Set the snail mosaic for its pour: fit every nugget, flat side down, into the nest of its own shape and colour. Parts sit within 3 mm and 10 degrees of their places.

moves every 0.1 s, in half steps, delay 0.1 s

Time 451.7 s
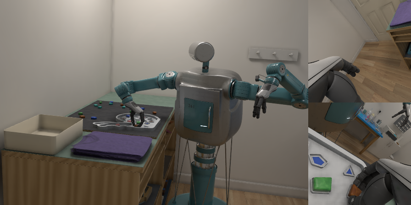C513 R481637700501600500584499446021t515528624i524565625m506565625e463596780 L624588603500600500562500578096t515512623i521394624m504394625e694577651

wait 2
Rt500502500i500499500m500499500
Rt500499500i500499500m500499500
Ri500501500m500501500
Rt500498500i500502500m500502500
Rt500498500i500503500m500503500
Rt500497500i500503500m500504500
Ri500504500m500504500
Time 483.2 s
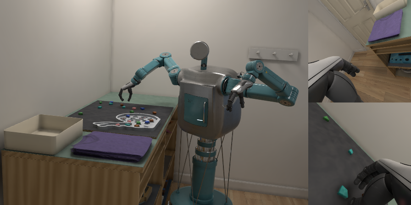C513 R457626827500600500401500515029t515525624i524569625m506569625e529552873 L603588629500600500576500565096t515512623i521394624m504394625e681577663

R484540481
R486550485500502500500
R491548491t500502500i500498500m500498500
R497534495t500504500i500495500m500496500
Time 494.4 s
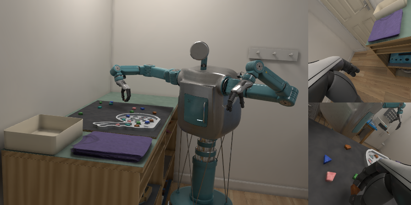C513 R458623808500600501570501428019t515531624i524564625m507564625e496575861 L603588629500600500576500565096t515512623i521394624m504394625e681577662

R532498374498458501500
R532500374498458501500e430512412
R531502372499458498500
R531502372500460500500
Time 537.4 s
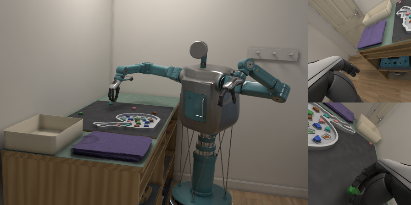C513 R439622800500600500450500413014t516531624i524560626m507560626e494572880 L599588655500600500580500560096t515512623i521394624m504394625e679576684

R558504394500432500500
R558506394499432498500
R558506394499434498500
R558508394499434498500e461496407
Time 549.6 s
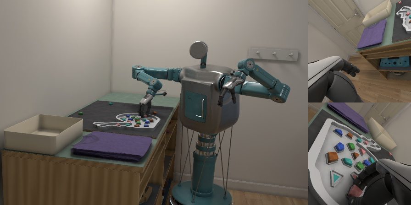C513 R493636757499600500428500430023t515527624i524566625m506564625e477576839 L599588655500600500580500560096t515512623i521394624m504394625e679577683

hold
Rt500502499m500499500
Rt500501500i500501500m500500501
Rt500499500m500501500
Rt500499500i500502500m500502500
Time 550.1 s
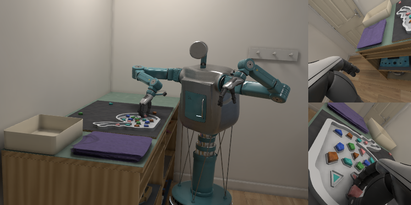C513 R493636757499600500428499430024t515526624i524566625m506564624e477576839 L599588654500600500580500560096t515512623i521394624m504394625e679577683

Rt500498500i500503500m500503500
Rt500497500i500503500m500504501
Rt500497500i500503500m500505501
Rt500499500m500505502
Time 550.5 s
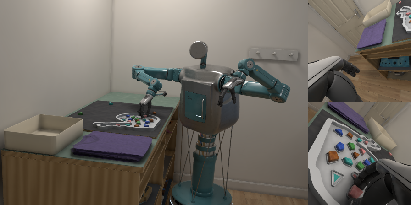C513 R493637757499600500428499430028t515523624i524569625m506565623e477576839 L599588654500600500580500560096t515512623i521394624m504394625e679577683

Rm500506502
Rt500499500m500506502
R500492500t500496500i500502500m500511502e500488500
R500468500501500497500i500503500m500513503e500474504
R493454508499502498500t500498500i500501500m500503501e504472516
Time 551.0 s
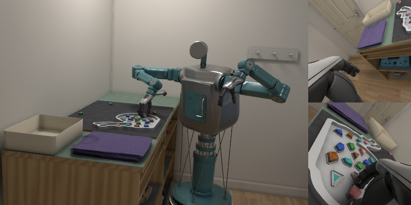C513 R493635757500600500428500430036t514521624i524571625m506573625e477575839 L599588654500600500580500560096t515512623i521394624m504394625e679577683

R484460526500506500500m500498500
R469468550500512500500t501501500m500496499
R452472577500520500500
R438476595500524500500
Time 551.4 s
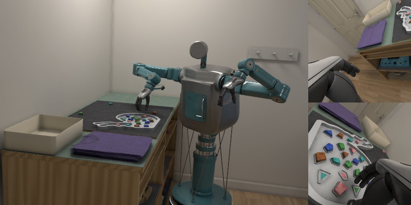C513 R488627765500600500424500435037t515520624i524572625m506573625e478571847 L599588654500600500580500560096t515512623i521394624m504394625e679577683

R437484600500524500500
R435490601502524499500
R435494601502526499500
R435494601500526500500
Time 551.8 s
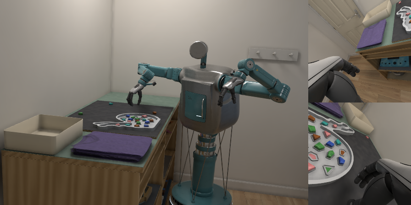C513 R473624787501600500413501450037t515521624i524572625m506573625e487573870 L599588654500600500580500560096t515512623i521394624m504394625e679577683

R436496603500524500500
R438500602502524499500
R435502601503526501500
R435504601501526502500
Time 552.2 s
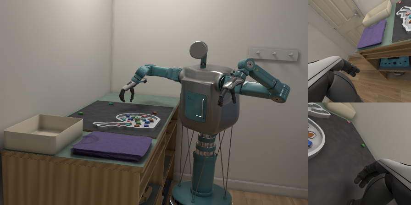C513 R459623808501600500405501467037t515521624i524572625m506573625e500576887 L599588655500600500580500560096t515512623i521394624m504394625e679577683

R437504600501526502500e546512533
R438506602500526500500e536512526
R435508601500524500500e528512519 Le501502497
R435508601501524502500e521506514
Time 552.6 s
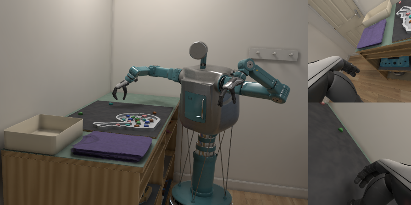C513 R445624830501600499401501486037t515521624i524572625m506573625e509578894 L599588654500600500580500560096t515512623i521394624m504394625e679577683

R438510597501524502500e513502507
R448514583503522501500e508502503
R464510557501514502500e503502501
R481504532501508502500e500502500
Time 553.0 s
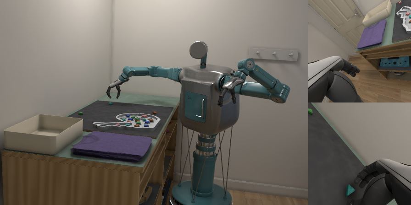C513 R432627849501600500400501502037t515521624i524572625m506573625e512579896 L599588654500600500580500560096t515512623i521394624m504394625e679577683

R493500513
R498500501
R499500498500500500500
hold
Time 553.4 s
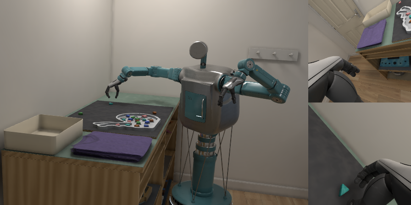C513 R430627852501600500400501505037t515521624i524572625m506573625e512580896 L599588654500600500580500560096t515512623i521394624m504394625e679577683

hold
R493518490
R485536480
R487546484
R495546489t500502500i500498500m500498500
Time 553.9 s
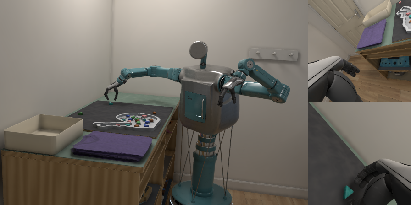C513 R428632849501600500400501505037t515521624i524572625m506573625e510579895 L599588654500600500580500560096t515512623i521394624m504394625e679577683

R498534496501500502500t500504500i500496500m500496500
R499520498m500496500
Rt500504500i500496500m500496500
Rt500504500i500496500m500496500
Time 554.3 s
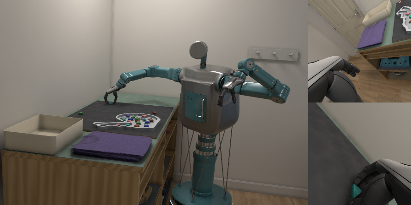C513 R428638848500600500400500505030t515524624i524568625m506569625e508579894 L599588654500600500580500560096t515512623i521394624m504394625e679577683

Rm500496500
Rt500504500i499497500m500496500
R500498500t500501500i499500500m501500500
R500484500t500504499i499499500m500500499
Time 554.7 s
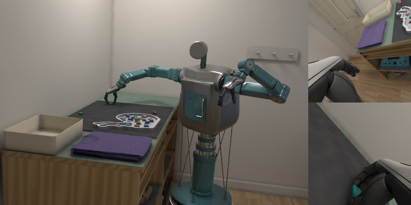C513 R428638848500600500400500505024t515526624i524565625m506566625e508579894 L599588654500600500580500560096t515512623i521394624m504394625e679577683

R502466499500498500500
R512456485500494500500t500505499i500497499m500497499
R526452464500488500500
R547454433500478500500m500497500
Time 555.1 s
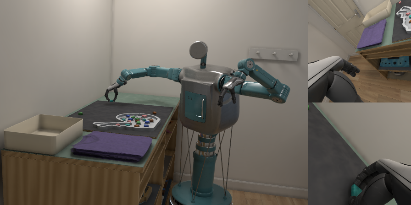C513 R430631846500600500400500502023t515527624i524566625m506566625e509579894 L599588655500600500580500560096t515512623i521394624m504394625e679577683

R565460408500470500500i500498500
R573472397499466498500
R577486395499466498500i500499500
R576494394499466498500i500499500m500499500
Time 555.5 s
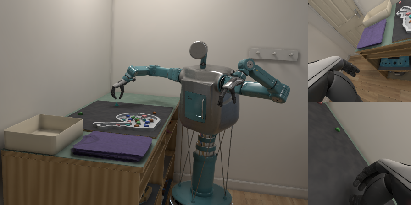C513 R444623827500600500402500480018t516531624i524563625m506564625e509578894 L599588654500600500580500560096t515512623i521394624m504394625e679577683

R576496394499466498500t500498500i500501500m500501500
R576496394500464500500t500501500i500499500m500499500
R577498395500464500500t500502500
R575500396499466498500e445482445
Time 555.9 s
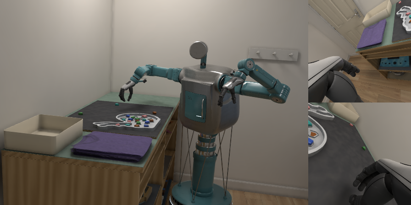C513 R461622804499600500411499455017t516531623i524563625m506564625e502577888 L599588654500600500580500560096t515512623i521394624m504394625e679577683

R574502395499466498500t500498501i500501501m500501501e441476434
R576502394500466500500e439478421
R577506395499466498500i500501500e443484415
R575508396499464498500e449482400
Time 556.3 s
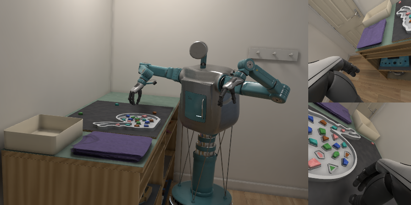C513 R478623782499600501425500434018t515530624i524564626m506564625e489572874 L599588654500600500580500560096t515512623i521394624m504394625e679577683

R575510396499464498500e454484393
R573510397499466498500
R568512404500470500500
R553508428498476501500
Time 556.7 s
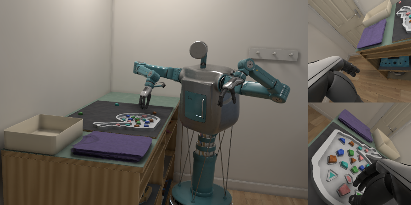C513 R495625760500600501445501417019t515530624i524564625m506564626e479569851 L599588654500600500580500560096t515512623i521394624m504394625e679577683

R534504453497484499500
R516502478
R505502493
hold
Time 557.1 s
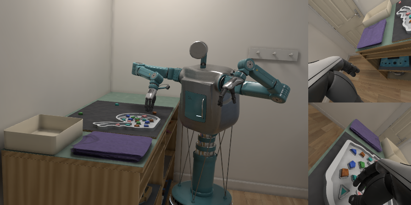C513 R501626751500600500453500412019t515530624i524564625m506564626e477570837 L599588654500600500580500560096t515512623i521394624m504394625e679577683

hold
Ri500501500
Rt500495501i500507502m500497497
Rt500486502i498516503m499485485
Rt499472501i496530501m499481469
Rt500467499i494529499m500484459
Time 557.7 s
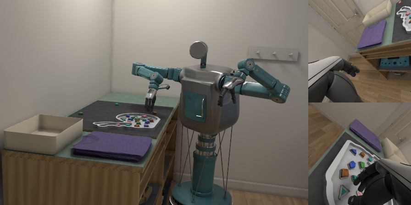C513 R501626751500600500453500412025t515525625i524571627m506559621e477570837 L599588654500600500580500560096t515512623i521394624m504394625e679577683

Rt500474498i495524496m501494468
Ri495513497m501498483
Rt500492498i497507498m500499494
Rm500500495
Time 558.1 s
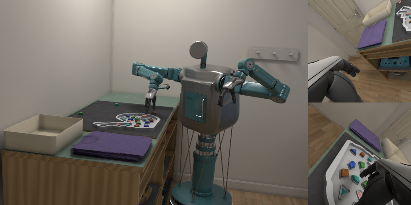C513 R501626751500600500453500412065t515493624i517603625m506543579e477570837 L599588654500600500580500560096t515512623i521394624m504394625e679577683

R496500506501498502500t500504501i499497501
R478500536504498507500t500511501i500492502m500501498e506492538
R460500568506500512500t500512501i500486502e511492571
R451500584508500516500t500511500i500487501e518500587
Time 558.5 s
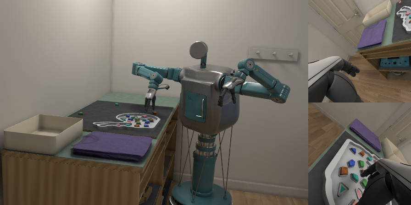C513 R499626754498600501454500411063t515494625i515602625m506543574e478569841 L599588654500600500580500560096t515512623i521394624m504394625e679577683

R449502585511498517500t500509499i500490499e524502587
R451500584511498517500t500510499i500492499
R451500584510500515500t500512500i500490500
R449502585510500515500t500512500i500488500
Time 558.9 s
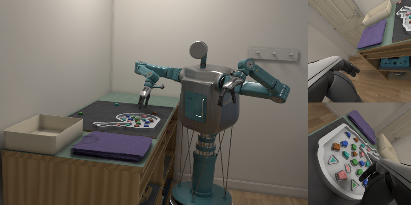C513 R488626772486599507454500411042t515508624i515586625m506543574e482570860 L599588654500600500580500560096t515512623i521394624m504394625e679577683

R451502584509500518500t500511500i500488500
R451500584509500518500t500509500i500490500
R451500584511500517500t500503500i500495500
R448502583510498515500t500502500i500496500
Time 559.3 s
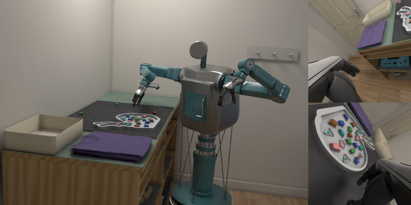C513 R476626791473595513455499411022t515521624i515573625m506543574e493574879 L599588654500600500580500560096t515512623i521394624m504394625e679577683

R448502583510498515500t500499500i500499500
R451502584509500518500t500503499i500495499m500500498
R451500584509500518500t500501500i500499500m500501500e568520546
R451502584510500515500t500502500i500497500m500501500e565522539
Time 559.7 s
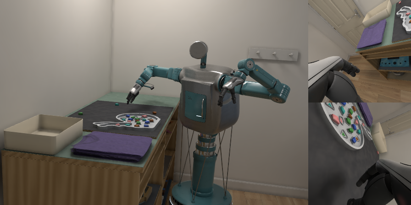C513 R464626809462590519455500410019t515522624i516569625m506543574e507578893 L599588654500600500580500560096t515512623i521394624m504394625e679577683

R449502585510500515500t500503500i500497500m500500498
R449502585509500518500t500501500i499500500m500500501
R451502584509498518500i500502500
R451502584509498518500e548510518
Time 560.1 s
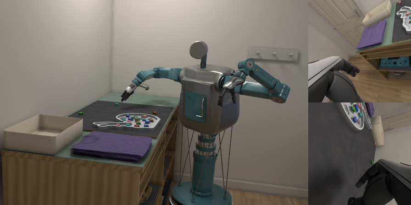C513 R452626827451584525456500410015t515525624i516566625m506544573e520582901 L599588654500600500580500560096t515512623i521394624m504394625e679577683

R453500578508500516500i500501500e539510514
R471500549505500509500
R490500516
hold
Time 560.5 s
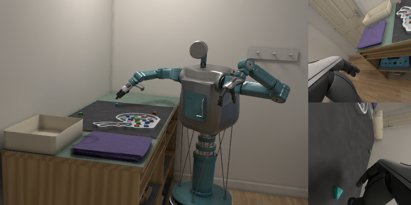C513 R442626843442577528457500410017t515525624i516569625m506544575e528583904 L599588655500600500580500560096t515512623i521394624m504394625e679577683

R500500500
R498506501
R493530504502500499500
R485556506
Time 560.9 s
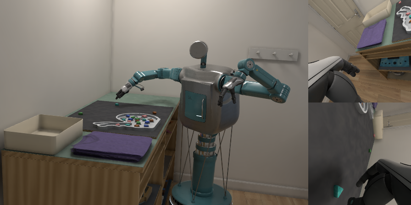C513 R442627843442577528457501410017t515525624i516569625m506544575e528583904 L599588654500600500580500560096t515512623i521394624m504394625e679577683

R488554504
R497540504
R501526502
R500516500
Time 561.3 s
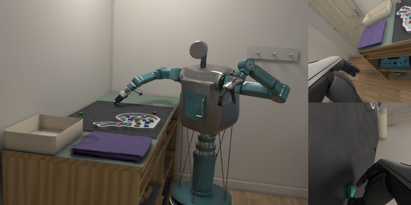C513 R440637844443577529457501410017t515525624i516569625m506544575e525583903 L599588654500600500580500560096t515512623i521394624m504394625e679577683

hold
hold
Rt500502500i500498500
Rt500504500i500495500
hold
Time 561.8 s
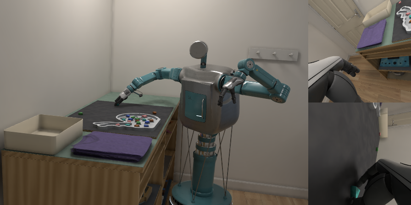C513 R440639844443577529457501410016t515525624i515568625m506544575e525583903 L599588654500600500580500560096t515512623i521394624m504394625e679577683

Rt500504500i500495500
Rt500504500i500496500
hold
Rt500501500i500497499m500500499
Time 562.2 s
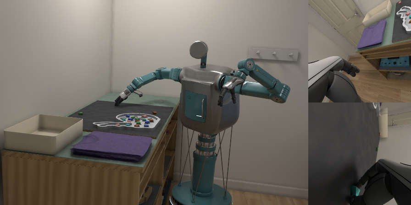C513 R440639844443577529457501410009t516529624i515564626m506544575e525583903 L599588654500600500580500560096t515512623i521394624m504394625e679577683

R500502500t500502499i501495498m500500497
Rt500504499i501494499
Rt500505499m500500497
Ri500496499m500500497
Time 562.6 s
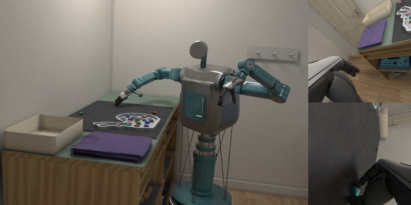C513 R440639844442577529457501410009t515529624i516562625m506544572e525583903 L599588654500600500580500560096t515512623i521394624m504394625e679577683

Rm500500497
hold
R500498500
R500486500
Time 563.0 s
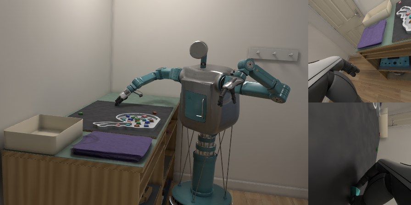C513 R440639844443577529457501410009t515529624i515562625m506544569e525583903 L599588654500600500580500560096t515512623i521394624m504394625e679577683

R498474501496502497500e508502503
R497478504480510483500e501504502
R494488505462520470500
R492494506452524464500
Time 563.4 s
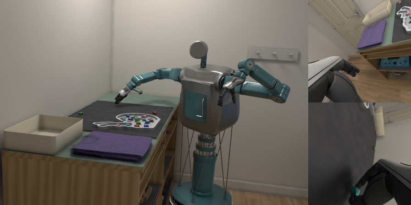C513 R440635844451584524452497412009t515529624i515562625m506544569e526584903 L599588654500600500580500560096t515512623i521394624m504394625e679577683

R492498506451526462500
R493498508451526462500
R493498508451526462500e494510496
R493498508451526462500
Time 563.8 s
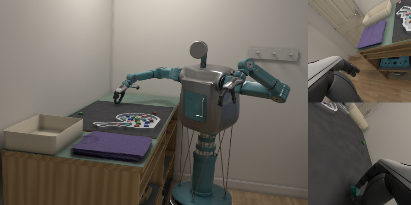C513 R440635845480598497433484427008t515529624i515562625m506544569e524582902 L599588654500600500580500560096t515512623i521394624m504394625e679576683

R493500508451526462500
R496502509452526464500
R496504509454526463500
R496504509453526461500
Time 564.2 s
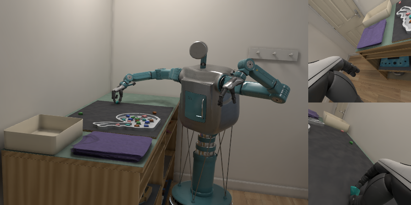C513 R439635845504593464416484448009t515529624i515562625m506544569e523585902 L599588655500600500580500560096t515512623i521394624m504394625e679577683

R496504509451526462500
R497504508452526464500e497524495
R496508506456524466500
R497514504471516479500
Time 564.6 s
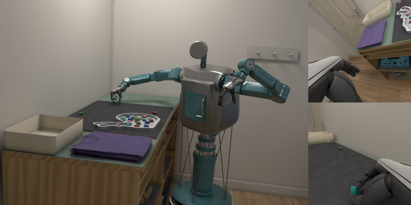C513 R439635846519571432405496469008t515529624i515562625m506544569e521588900 L599588654500600500580500560096t515512623i521394624m504394625e679577683

R501520502
R502516499499500498500
R500512500
R500506500
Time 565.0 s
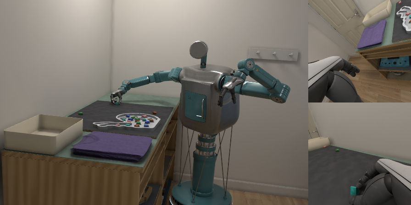C513 R439638846520564426403500474008t515529624i515562625m506544569e520590900 L599588654500600500580500560096t515512623i521394624m504394625e679577683

R500504500t501503499i501497499
Rt500501500i500499500
Rt500499500i500501500
Rt500499500
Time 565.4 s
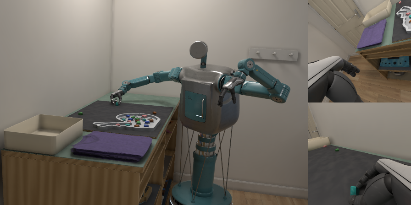C513 R439639846520564426403500474009t515529624i515563626m506544569e520590899 L599588654500600500580500560096t515512623i521394624m504394625e679577683

Rt500498500i500502500
Rt500497500i500503500
Rt500496500i500504500
Rt499496500
Rt499496500
